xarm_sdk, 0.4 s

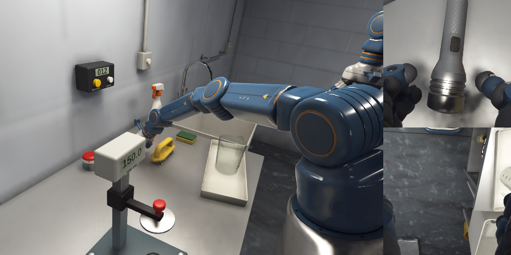R 443 63 428, 0 0 -100, 0 100 0, 115, tips 0 -72 116, 15 70 117, -15 70 117. L 366 776 44, 7 54 -84, 95 -29 -11, 61, tips 0 42 116, 15 -41 117, -15 -41 117. Camera -395 284 592, 86 29 -42, 38 -92 15
right.set_servo_cartesian([443.3, 63.0, 428.1, -180.0, 0.0, -180.0])
right.set_gripper_position(850)
right.move_thumb(0.0, -71.6, 115.8)
right.move_index(15.2, 70.4, 117.4)
right.move_middle(-15.2, 70.4, 117.4)
left.set_servo_cartesian([366.0, 776.0, 44.3, -172.5, -32.2, 69.3])
left.set_gripper_position(453)
left.move_thumb(0.0, 42.4, 115.9)
left.move_index(14.9, -41.4, 117.4)
left.move_middle(-15.1, -41.2, 117.3)

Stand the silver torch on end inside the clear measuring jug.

right.set_servo_cartesian([443.3, 62.4, 428.2, -180.0, 0.0, -180.0])
left.set_servo_cartesian([366.3, 776.0, 30.0, -172.6, -32.4, 69.2])
left.set_gripper_position(442)
left.move_thumb(0.0, 40.9, 115.8)
left.move_index(14.9, -39.9, 117.4)
left.move_middle(-15.1, -39.8, 117.3)
